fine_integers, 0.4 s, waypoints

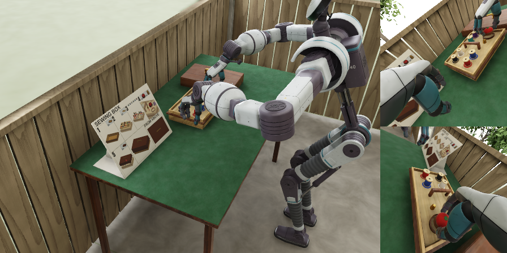R 658 -1 100, -1 -1 -100, 62 79 -1, 41, tips 22 25 153, 30 88 155, 6 86 154. L 576 424 158, 0 0 -100, -92 38 -1, 50, tips 21 -23 153, 30 -93 155, 6 -93 155. Base. Camera -146 1710 1158, 40 -71 -58, -87 -50 1
65772,-83,10029,-10275,-29628,215,4115,2152,2526,15300,3012,8787,15468,563,8576,15433,57551,42362,15773,-17451,26103,-92,4996,2117,-2285,15296,2998,-9311,15470,575,-9330,15480,0,0,0

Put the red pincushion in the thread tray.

65793,-129,9344,-10298,-29689,210,2619,2255,3564,15127,2986,8003,15328,584,8329,15399,57543,42357,15778,-17450,26103,-91,5027,2131,-2257,15297,2996,-9319,15467,572,-9338,15475,0,-13,0
